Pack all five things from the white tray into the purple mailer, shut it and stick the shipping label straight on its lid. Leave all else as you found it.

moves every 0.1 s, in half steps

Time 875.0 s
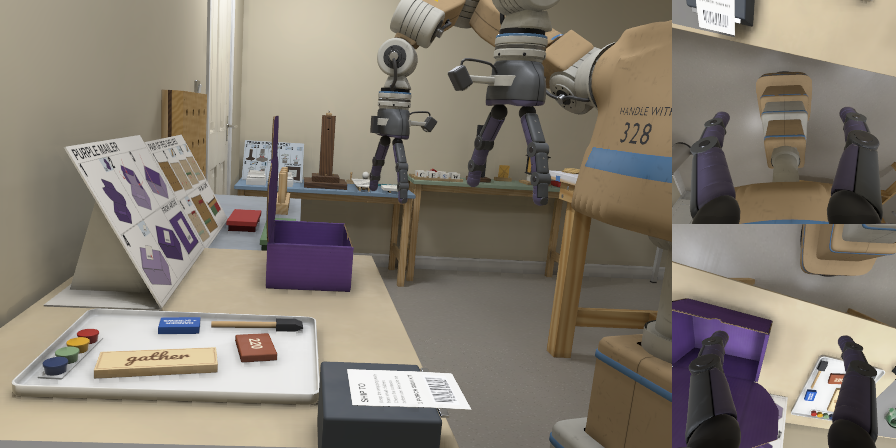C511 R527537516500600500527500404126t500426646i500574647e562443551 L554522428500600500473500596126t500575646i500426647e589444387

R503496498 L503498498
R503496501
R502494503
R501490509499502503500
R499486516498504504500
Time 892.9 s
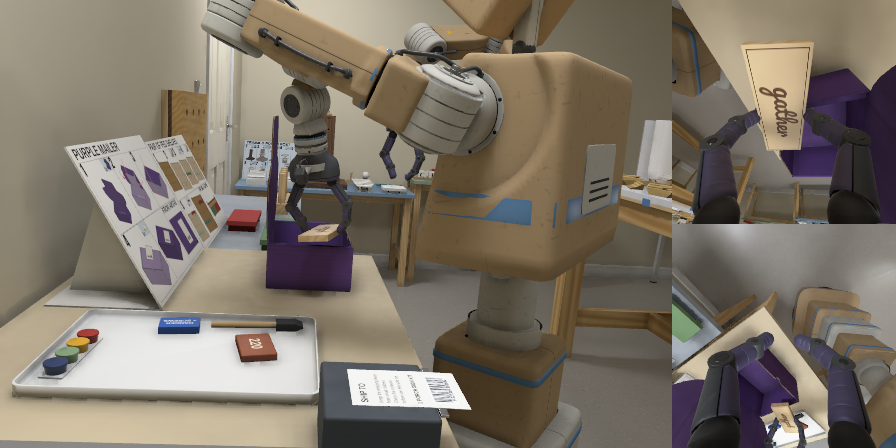C511 R542536591500600500583500444023t500480646i500519646e595455602 L497557519516597517403512520049t500530646i500465646e468472458

L484496603508474512500
L482500605506474513500
L481506600507474514500
L485536578506480513500
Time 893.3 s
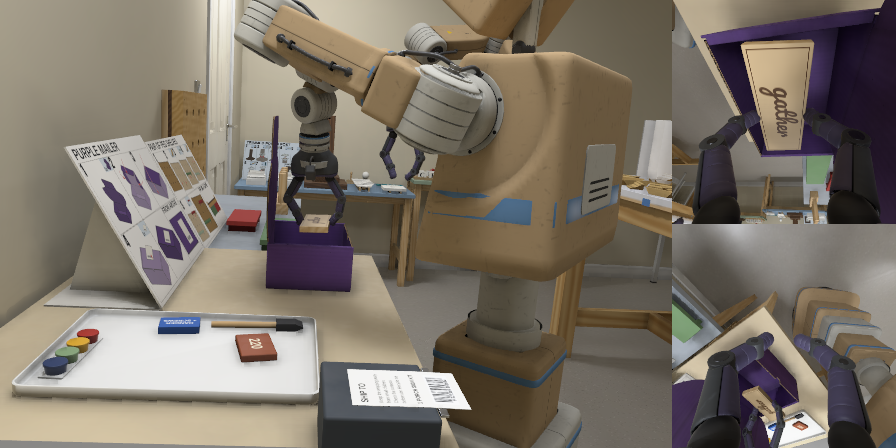C511 R542536591500600500583500444023t500480646i500519646e595455602 L493557542504597522400504501049t500530646i500465646e477473476

L490568548503488508500
L493586525503494505500e508558536
L496590508e499556520
L498578501e497554514
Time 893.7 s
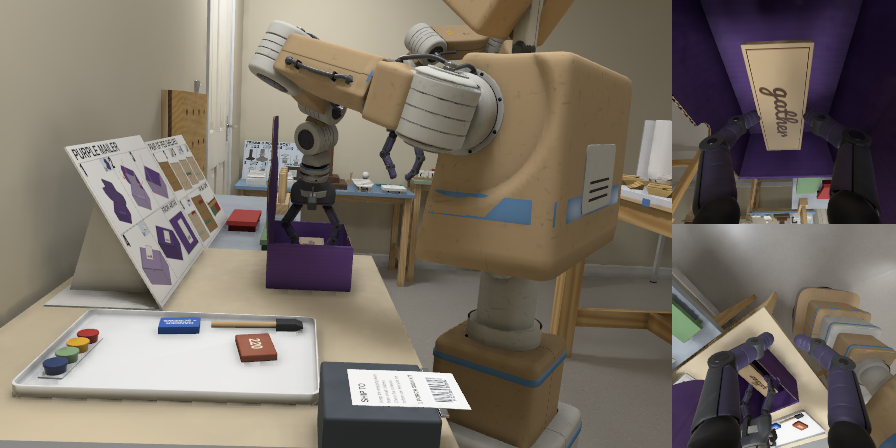C511 R542537591500600500583500444023t500480646i500519646e595455602 L492575550499597523400500496049t500530646i500465646e480485485

L499560498t500488497i500518496e501544512
L501532497t500496499i500506499
Lt500501500i500499500
L499498496t500503500i500497500
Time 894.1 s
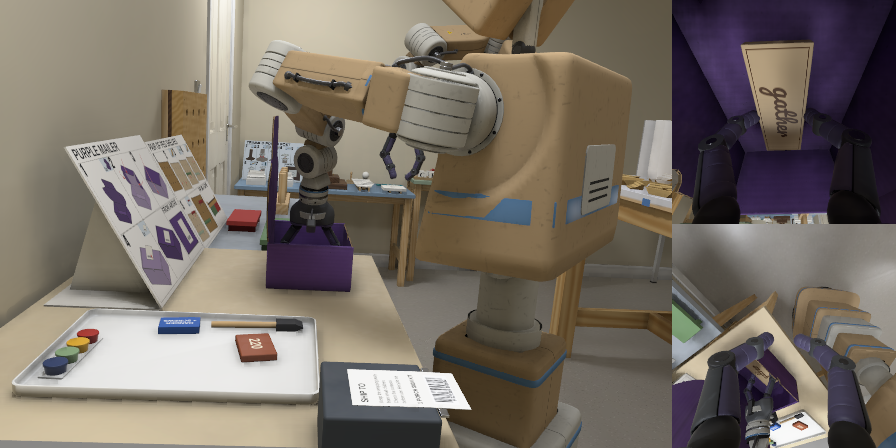C511 R542536591500600500583500444023t500480646i500519646e595455602 L492584550499597524400500496051t500531646i500464646e480490486

Lt500505500i500495500
Lt500510500i500494500
Lt500508500i500496500
Lt500505500i500500501
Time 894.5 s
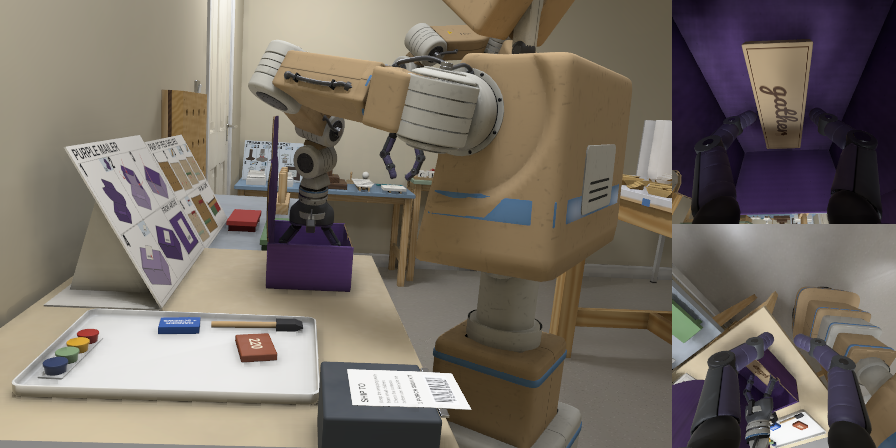C511 R542536591500600500583500444023t500480646i500519646e595455602 L492584550499597524400500496063t500538646i500459646e480490486

Lt500501500i500502500
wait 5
L502498496
L501498494
L501498494
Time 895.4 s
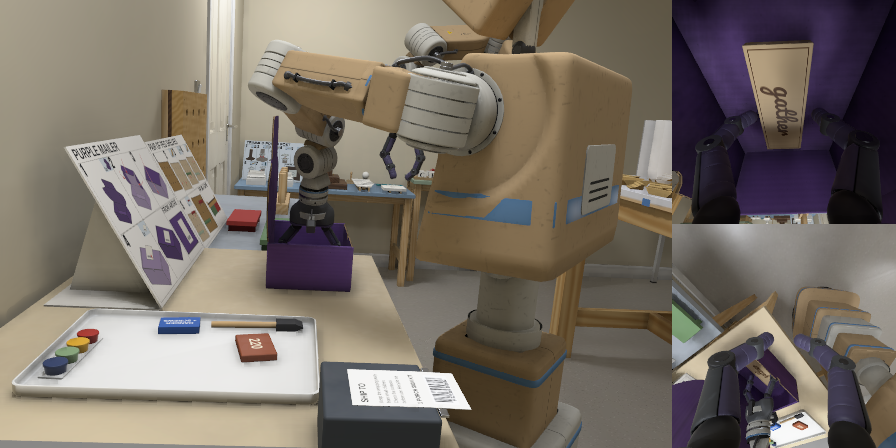C511 R542536591500600500583500444023t500480646i500519646e595455602 L492584550499597524400500496064t500541646i500460647e480490486

hold
hold
L501454494
L500412490
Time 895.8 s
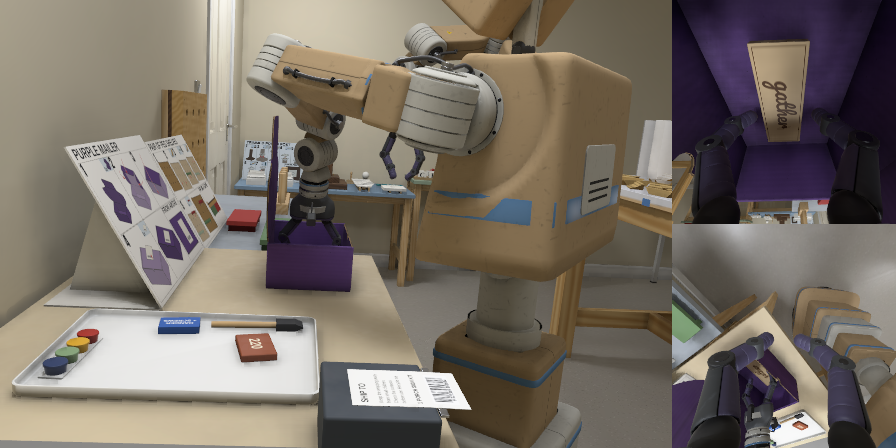C511 R542537591500600500583500444023t500480646i500519646e595455602 L492577549498597524400500496064t500541646i500460647e479488485

L502396482499502498500
L507404471498506497500t500506500i500494500
L510430444497516492500t500513500i500486500e480454450
L517460418495526489500i500487500e466470433
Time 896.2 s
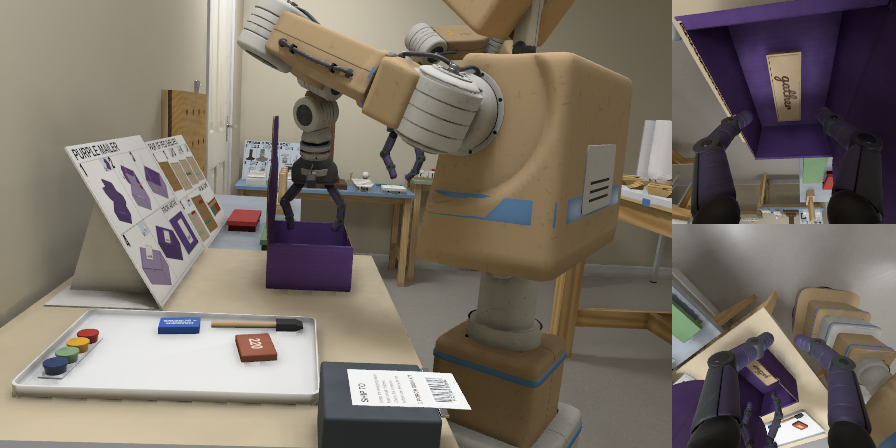C511 R542537591500600499583500444023t500480646i500519646e595455602 L493560541504597523400503504080t500549646i500452647e476475476

L519478404495532486500e465482427
L520486402494534485500e464496426
L519494400493534486500e467502428
L514496401494534487500
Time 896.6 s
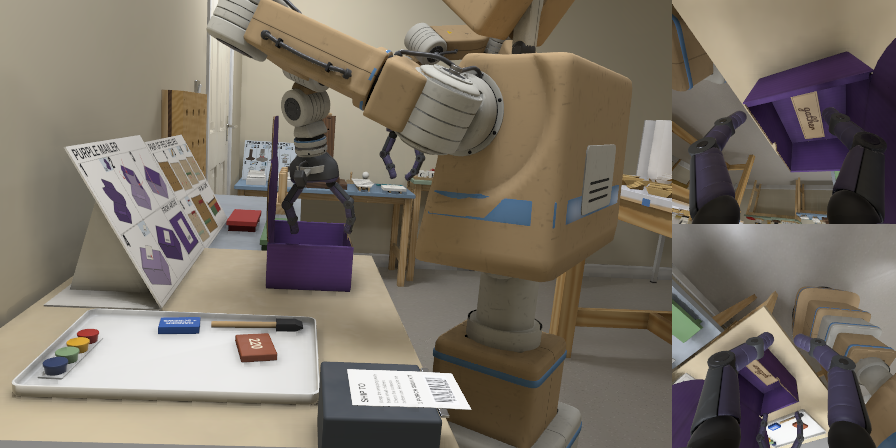C511 R542536591500600500583500444023t500480646i500519646e595455602 L497558522517597518404512525090t500554646i500447647e469473460

L509500399496536491500
L500506401497536492500
L490510400499538496500
L482514403502536499500
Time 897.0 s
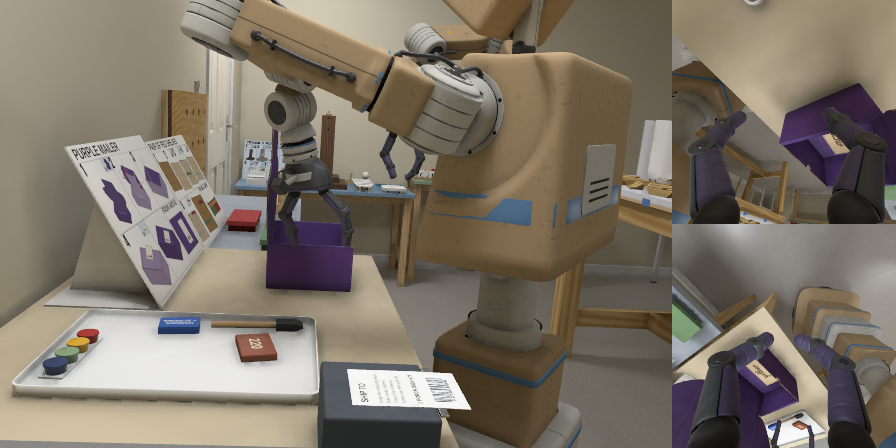C511 R542536591500600500583500444023t500480646i500519646e595455602 L496559498526596511417516553090t500554646i500447647e464475442

L476518405504536502500e495512419
L470520407505536504500e501512417
L468520408506534505500
L468520408506534505500
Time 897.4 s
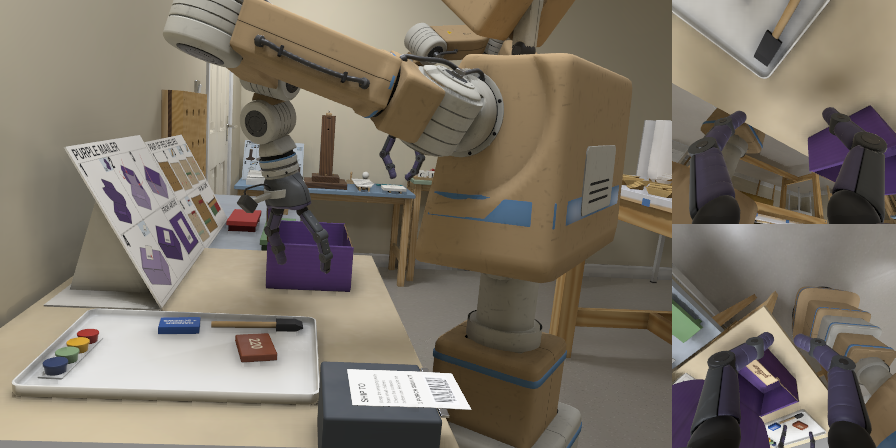C511 R542536591500600500583500444023t500480646i500519646e595456602 L489564477526596510433511573090t500554646i500447647e464478422

L468520411505534507500
L468520411505536507500
L469518412506536505500
L467520409506536505500
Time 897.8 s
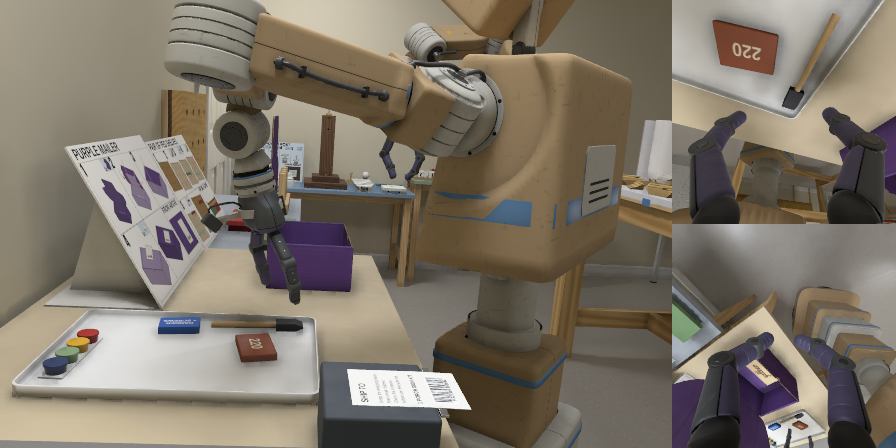C511 R542536590500600500583500444023t500480646i500519646e595456602 L482569458525596509455504589090t500554646i500447647e469486402

L468520411505534507500
L471518416505532507500
L485510450501520504500
L495502482
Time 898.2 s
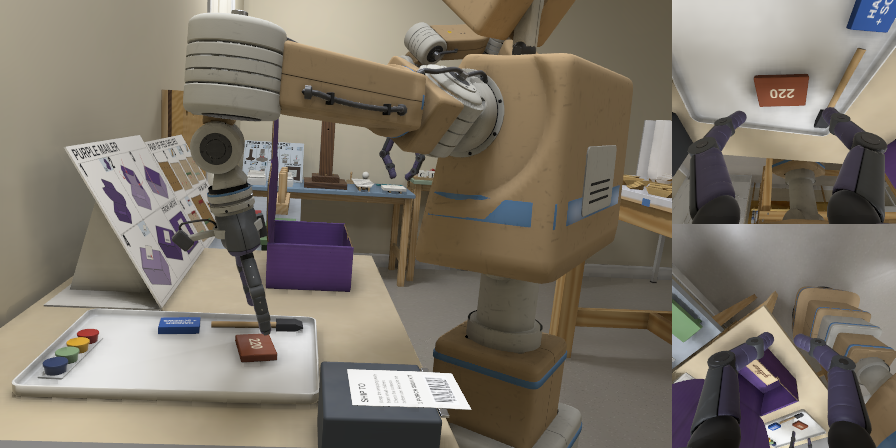C511 R542536590500600500583500444023t500480646i500519646e595456602 L477573443524597507472500596091t500554646i500447647e476494390

hold
hold
hold
hold
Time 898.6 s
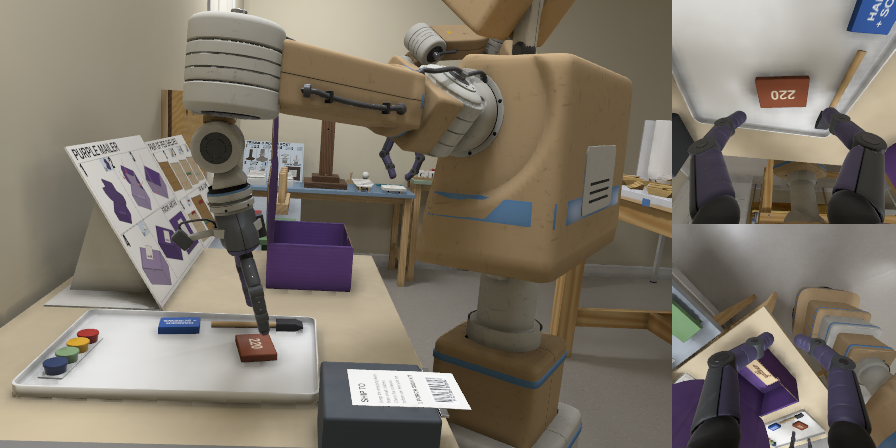C511 R542536590500600500583500444023t500480646i500519646e595456602 L476573443523597506472500596091t500554646i500447647e476494390

L502496503
hold
hold
L503496501
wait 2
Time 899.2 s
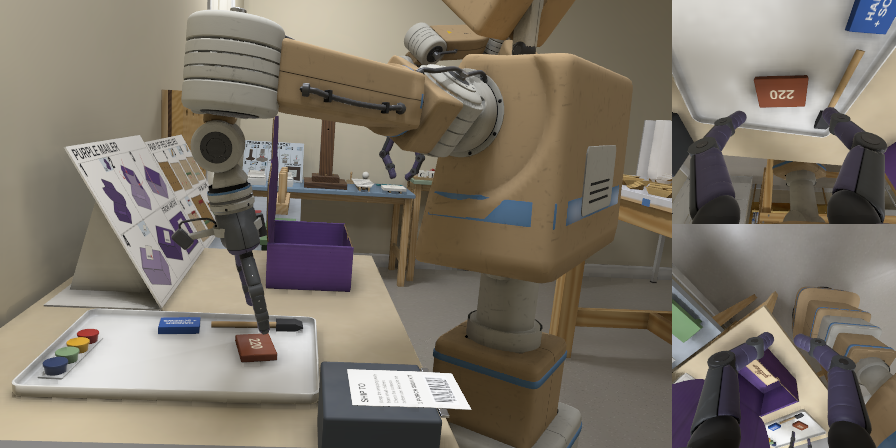C511 R542536590500600500583500444023t500480646i500519646e595456602 L476573444523597506472500596091t500554646i500447647e476494390

L501524497
L498550494e493506505
L500552493501502502500e496506508
L502538496e496508505
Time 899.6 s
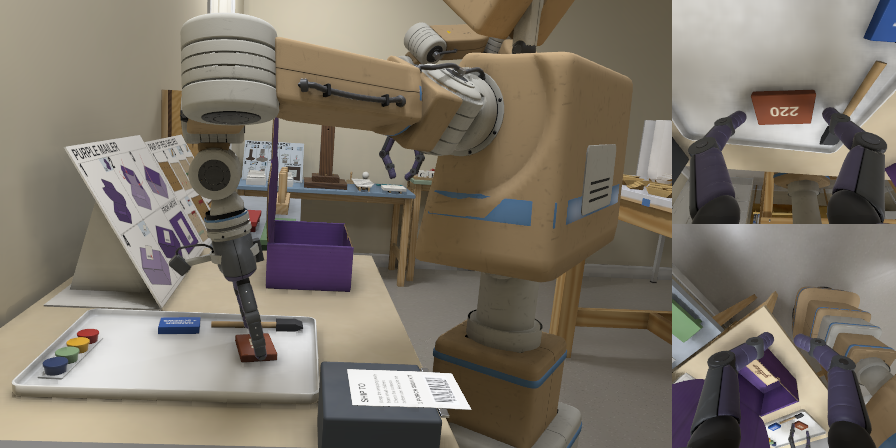C511 R542536590500600500583500444023t500480646i500519646e595455602 L476582443524597506473500596091t500554646i500447647e475495391

L503518501501500502500
L503502501
hold
Lt500493500i500505500
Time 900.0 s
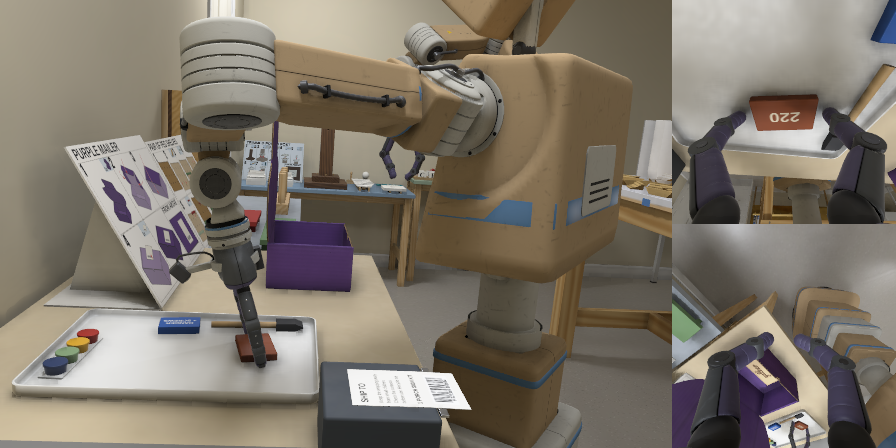C511 R542536590500600500583500444023t500480646i500519646e595456602 L476584443523597507473500596091t500554646i500446646e475496391

hold
Li500505500
Lt500498500i500506500
Li500505500
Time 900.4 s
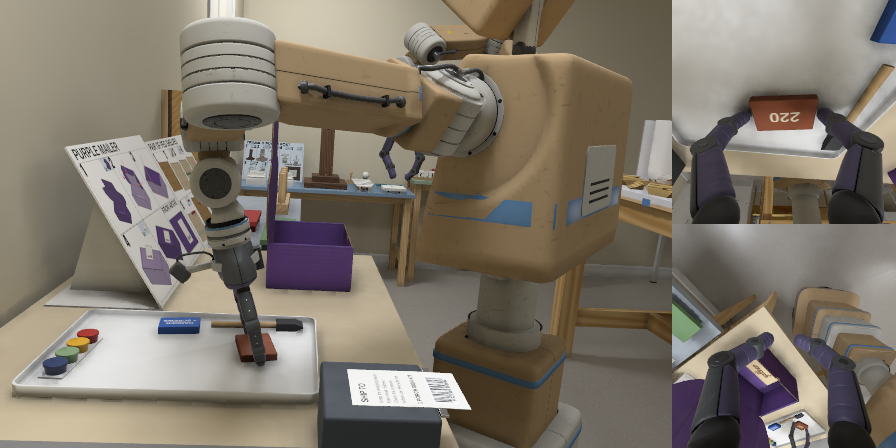C511 R542536590500600500583500444023t500480646i500519646e595456602 L476584443523597507473500596078t500547646i500452646e475496391

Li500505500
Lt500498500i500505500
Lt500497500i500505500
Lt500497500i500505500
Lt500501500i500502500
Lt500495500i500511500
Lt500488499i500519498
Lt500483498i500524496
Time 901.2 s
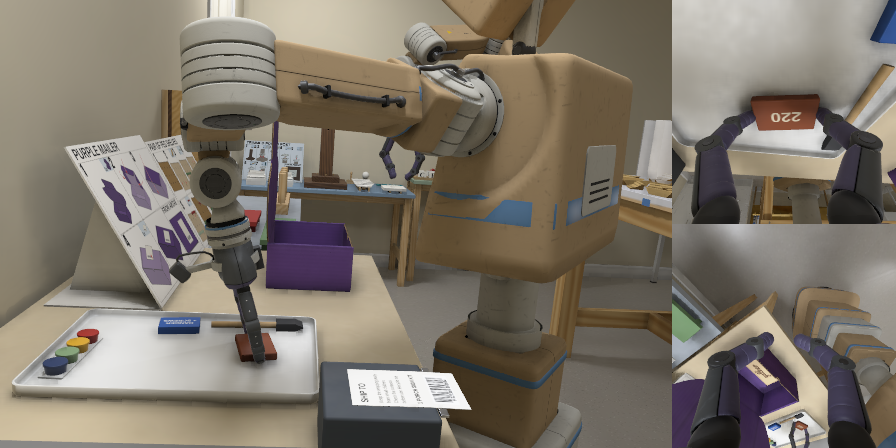C511 R542536590500600500583500444023t500480646i500519646e595456602 L476584443523597507473500596070t500545646i500459647e475496391

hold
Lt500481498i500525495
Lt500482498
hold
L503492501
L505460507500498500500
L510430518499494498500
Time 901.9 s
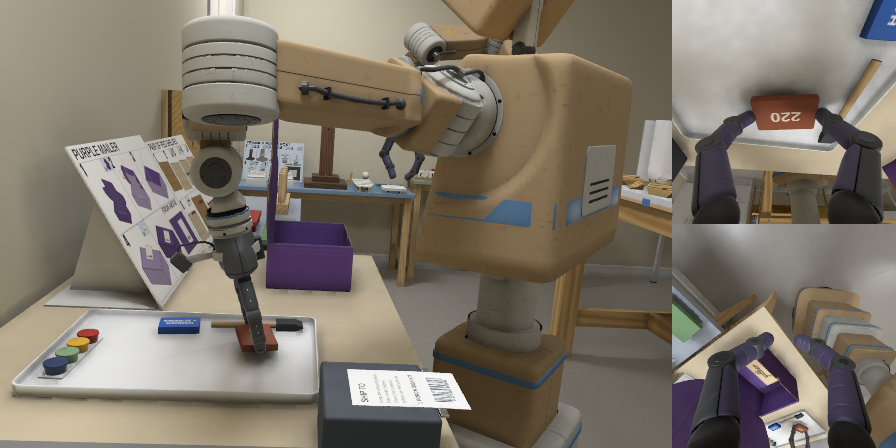C511 R542536590500600500583500444023t500480646i500519646e595456602 L476579444523597507472500596058t500539646i500465646e475495391

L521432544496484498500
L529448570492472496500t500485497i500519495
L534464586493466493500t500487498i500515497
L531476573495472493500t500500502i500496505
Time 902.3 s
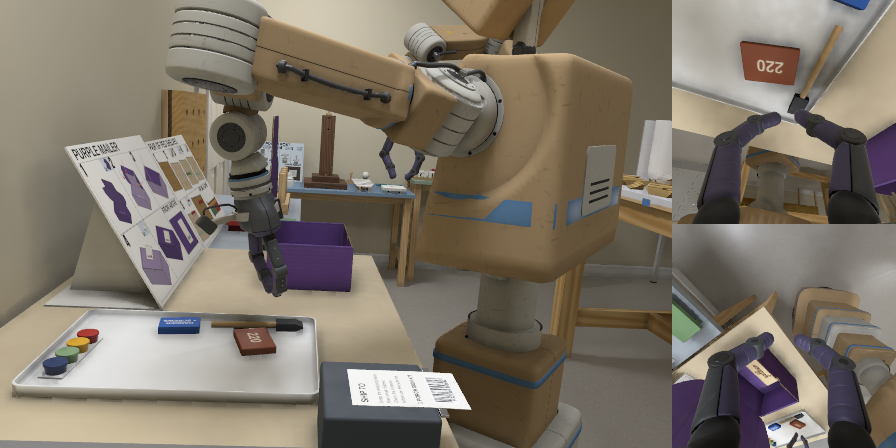C511 R542536591500600500583500444023t500480646i500519646e595456601 L481569457524597507455505589014t500520643i500489640e470487401

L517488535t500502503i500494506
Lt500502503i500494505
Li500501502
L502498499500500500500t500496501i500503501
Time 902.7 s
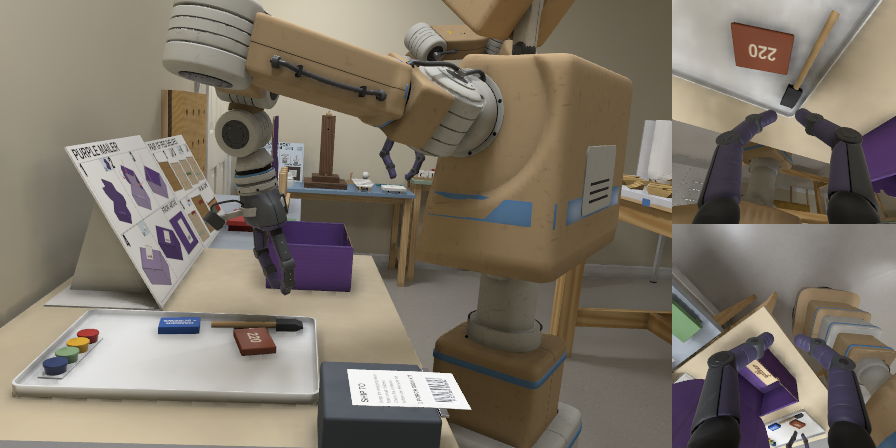C511 R542536590500600500583500444023t500480646i500519646e595456602 L483568461525597508451506587020t500521646i500484646e468486404

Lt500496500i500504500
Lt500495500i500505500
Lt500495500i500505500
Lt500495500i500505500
